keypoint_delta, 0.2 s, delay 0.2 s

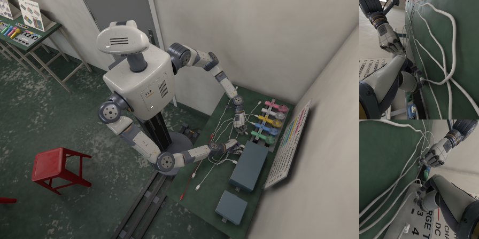R 252 1164 418, 73 58 -36, 45 -2 89, 2, tips 15 35 124, 16 59 125, 6 45 62, -10 43 56, -22 41 51. L 314 1198 572, 56 73 -40, 53 5 85, 9, tips 16 -30 124, 15 -64 126, 7 -43 69, -10 -42 61, -22 -41 55. Base. Camera 1214, -10 86 50, 99 11 0

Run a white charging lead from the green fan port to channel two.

R500500500502500504498500496t504533484i508462477m500500500r500500500l501499501 L505506515491490470490491482t500500500i500500500m499499503r500500503l501501502 B500500500
